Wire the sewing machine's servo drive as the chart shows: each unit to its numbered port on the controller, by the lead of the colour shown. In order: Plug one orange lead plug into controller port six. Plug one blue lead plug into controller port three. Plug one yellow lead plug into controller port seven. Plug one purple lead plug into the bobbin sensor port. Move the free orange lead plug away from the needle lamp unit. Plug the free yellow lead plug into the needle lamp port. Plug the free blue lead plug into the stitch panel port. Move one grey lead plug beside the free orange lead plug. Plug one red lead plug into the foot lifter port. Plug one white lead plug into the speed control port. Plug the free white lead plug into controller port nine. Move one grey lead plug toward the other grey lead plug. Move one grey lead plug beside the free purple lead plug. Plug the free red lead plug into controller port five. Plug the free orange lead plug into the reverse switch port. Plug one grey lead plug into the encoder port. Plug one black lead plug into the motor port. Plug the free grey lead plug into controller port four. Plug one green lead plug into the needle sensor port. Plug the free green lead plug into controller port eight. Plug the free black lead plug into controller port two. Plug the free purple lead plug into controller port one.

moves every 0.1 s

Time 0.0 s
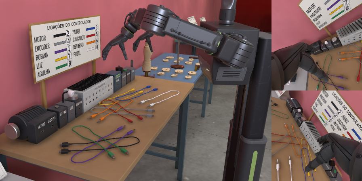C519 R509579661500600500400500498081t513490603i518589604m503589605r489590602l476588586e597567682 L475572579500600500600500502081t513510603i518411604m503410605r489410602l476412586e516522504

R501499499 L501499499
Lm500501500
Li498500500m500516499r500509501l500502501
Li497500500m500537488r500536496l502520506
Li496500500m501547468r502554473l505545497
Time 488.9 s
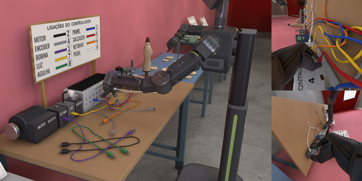C519 R561605792445582518469500405014t512521604i513558605m506536562r492534555l482533550e662568790 L452648656442576530455502411003t512473604i513452606m506462553r491464547l481465543e532606595

L499499500
Lt502488496i502513495
Lt502486496i503515494
Lt502483495i503517493
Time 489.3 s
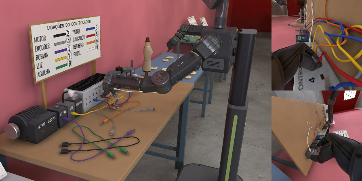C519 R561605792445582518469500405014t512521604i513558605m506536562r492534555l482533550e662568790 L451648656442576530455502411003t513473604i513453606m506462553r491464547l481465543e532606596

Lt502481493i503519492
Lt502483494i502516493
L500499500t502478491i503521490
Lt502485495i502515494
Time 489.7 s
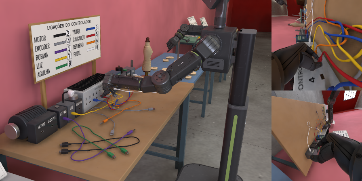C519 R561605792445582518469500405014t512521604i513558605m506536562r492534555l482533550e662568790 L451648656442576530455502411002t513472604i513453606m506462553r491464547l481465543e532606596

L498498501t502483494i503517493
L496499502t502481493i503520491
L494499503t501483494i501518492
L493499504t501480493i502520491
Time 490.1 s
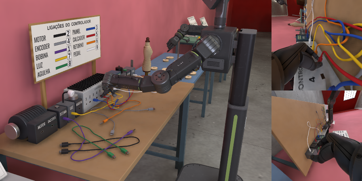C519 R561604792445582518469500405014t512521604i513558605m506536562r492534555l482533550e662568790 L451648656442576531455502411002t514472604i513453606m506462553r491464547l481465543e531606597

L492499503t501478491i504522490
Lt500476489i505524488
Lt499475489i505525487
hold
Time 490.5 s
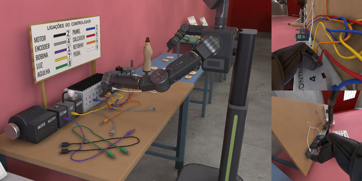C519 R561605792445582518469500405014t512521604i513558605m506536562r492534555l482533550e661568790 L449648657443576531455502411001t516471604i514453606m506462553r491464547l481465543e530605599

Li505526487
hold
hold
L500500499
L502500498
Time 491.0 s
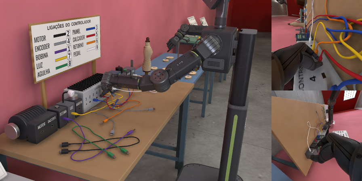C519 R561605792445582518469500405014t512521604i513558605m506536562r492534555l482533550e661568790 L449648657442576531455502411002t515472604i513453606m506462553r491464547l481465543e530605599

L502500498
L502500498
hold
hold
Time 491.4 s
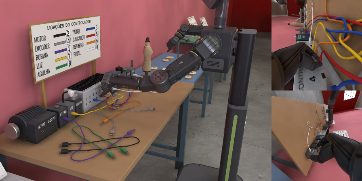C519 R561605793445582518469500405014t512521604i513558605m506536562r492534555l482533550e662568790 L450648657442576530455502411002t514472604i513452606m506462553r491464547l481465543e531606598

Lt498482493i504520491
Lt497489496i502514495
hold
hold
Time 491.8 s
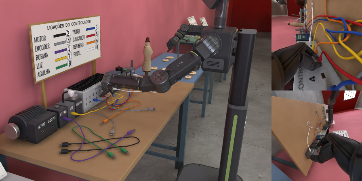C519 R561605792445582518469500405014t512521604i513558605m506536562r492534555l482533550e662568790 L450648657442576530455502410002t513472604i513452606m506462553r491464547l481465543e531606598

Lt499494499i501507498
Lt501500500i500501500
Lt501501500i500499500
Lt500501500i500499500
Lt500502499i500498499
Li500497499
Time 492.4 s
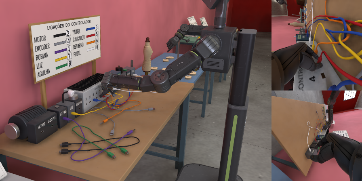C519 R561605792445582518469500405014t512521604i513558605m506536562r492534555l482533550e662568790 L450648657442576530455502411006t513475605i513450606m506462553r491464547l481465543e531606598

Lt500507500i499490499m500501503r500501503l500501503
L501499499t500508500i500489499m500502504
Lt500505501i500492500m500501506r500502506l501502505
Lt500502500i500497500m500500505r500500503l501500503
